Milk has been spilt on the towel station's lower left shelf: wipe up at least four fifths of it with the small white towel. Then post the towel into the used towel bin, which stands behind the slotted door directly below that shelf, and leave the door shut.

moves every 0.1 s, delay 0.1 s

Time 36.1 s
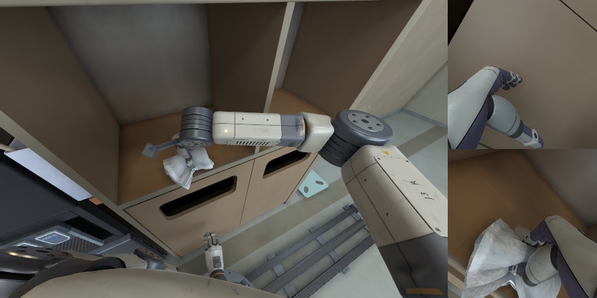C546 R466603333500600500442500582013t517521624i521550625m504549626r487548622l472549609e564558309 L484723292466581548499551414096t515512623i521394624m504394625r487393622l472396602e440642261 E511546

R499504503
R495504511
R491504519
R489504525
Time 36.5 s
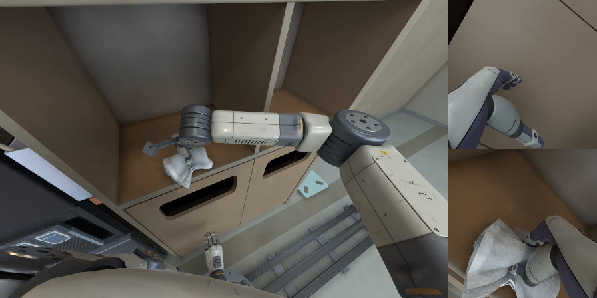C546 R465603335500600500442500582013t517521624i521550625m504549626r487548622l472549609e564558309 L484723292466581548499551414096t515512623i521394624m504394625r487393622l472396602e440642261 E511546

R489504528
R489504528
R489504528
R489504528
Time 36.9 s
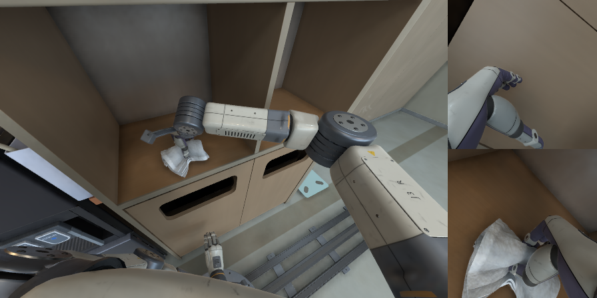C546 R461603344500600500442500582013t517521624i521550625m504549626r487548622l472549609e558559310 L484723292466581548499551414096t515512623i521394624m504394625r487393622l472396602e440642261 E511546

R489504529
R490504530
R494503526
R502503517
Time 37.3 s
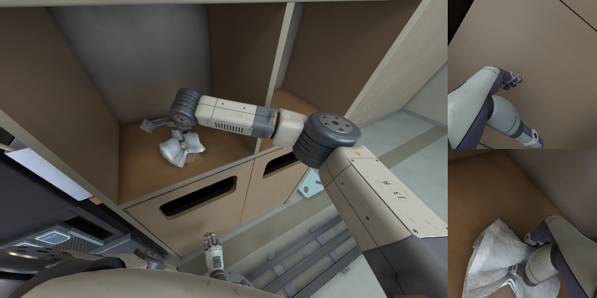C546 R457603354500600499442501582013t517521624i521550625m504549626r487548622l472549609e551559310 L484723292466581548499551414096t515512623i521394624m504394625r487393622l472396602e440642261 E511546

R509504505
R515504492
R517504482500500500500
R517504475
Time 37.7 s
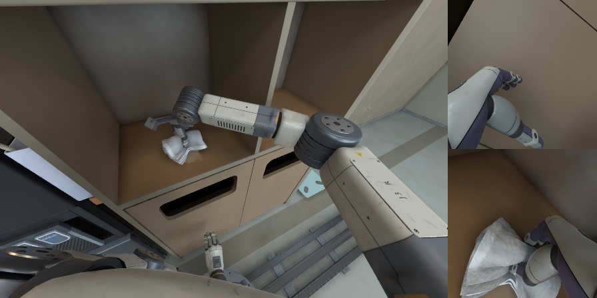C546 R460603355500600500442500582013t517522624i521550626m504549626r487548622l472549609e553560309 L485723292466581548499551414096t515512623i521394624m504394625r487393622l472396602e440642261 E511546

R515504473
R514504472
R514504472
R515504472
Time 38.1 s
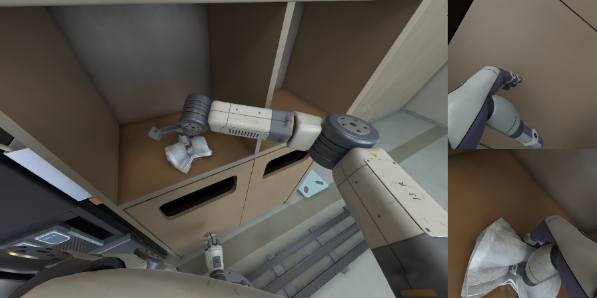C546 R465603345500600500442499582013t517522624i521550626m504549626r487548622l472549609e561560309 L485723292466581548499551414096t515512623i521394624m504394625r487393622l472396602e440642261 E511546

R515503472
R515501474
R516497476500501500500
R517492478
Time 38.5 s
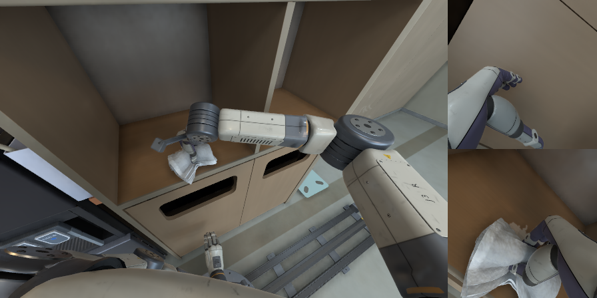C546 R470602336500600500442499582013t517522624i521550626m504549626r487548622l472549609e567560308 L485723292466581548499551414096t515512623i521394624m504394625r487393622l472396602e440642261 E511546

R520487478501502501500
R522482478502502501500
R523478478503503501500
R524473477503503502500
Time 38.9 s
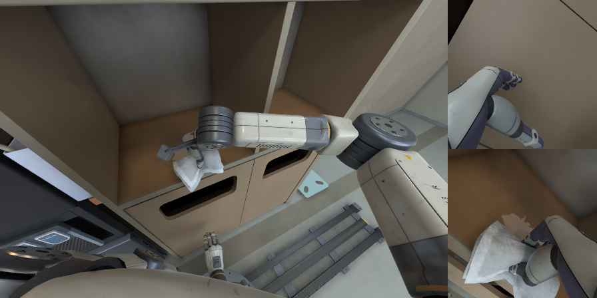C546 R477597327498600503445497583013t517522624i521550626m504549626r487548622l472549609e574559307 L485723292466581548499551414096t515512623i521394624m504394625r487393622l472396602e440642261 E511546

R524472477502503502500
R522475480502503501500
R516482485
R509491492501501500500
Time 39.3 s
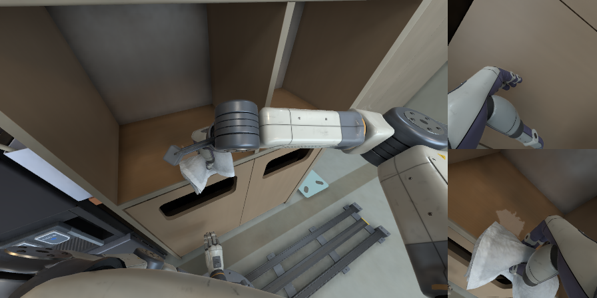C546 R486588320496600507448492585013t516522624i521550626m504549627r487548622l472549609e582554305 L484723292466581548499551414096t515512623i521394624m504394625r487393622l472396602e440642261 E511546

hold
hold
R499500500
hold
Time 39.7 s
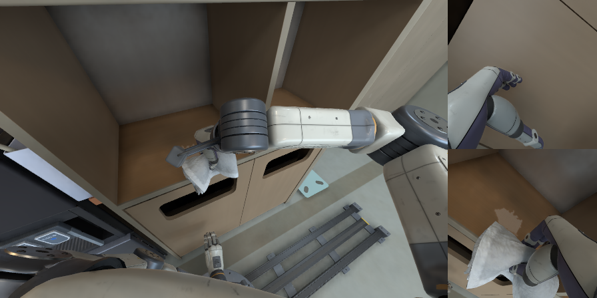C546 R487586318496600507449492585013t516522624i521550626m504549627r487548622l472549609e584553304 L485723292466581548499551414096t515512623i521394624m504394625r487393622l472396602e440642261 E511546

hold
hold
hold
R502511496503501501500
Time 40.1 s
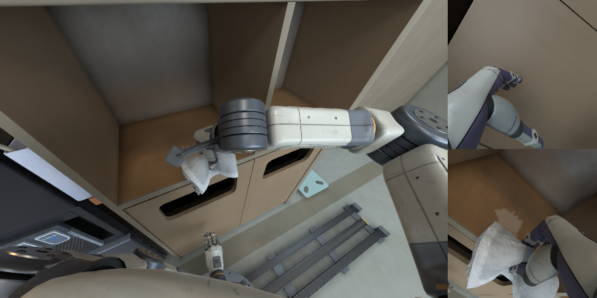C546 R487586318496600507449492585013t516522624i521550626m504549627r487548622l472549609e584553304 L485723292466581548499551414096t515512623i521394624m504394625r487393622l472396602e440642261 E511546

R503524491505501502500
R505539485508501504500
R505548483510501505500
R505554482512502506500i496473485e506542495
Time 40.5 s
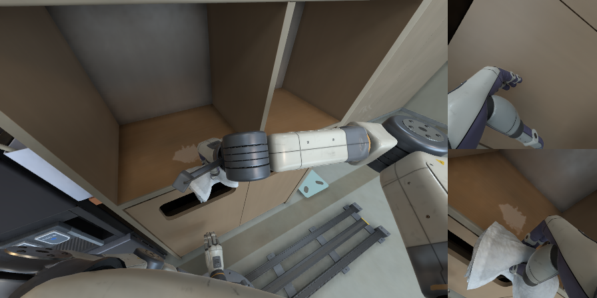C546 R488596315493599514450484585013t516522624i521550626m504550627r487548622l472549609e586558304 L485723292466581548499551414096t515512623i521394624m504394625r487393622l472396602e440642261 E511546

R504556483513502507500e506545493
R503557485514501508500e506549489
R502557488515501509500e506554484
R502556489516500509500e508555479
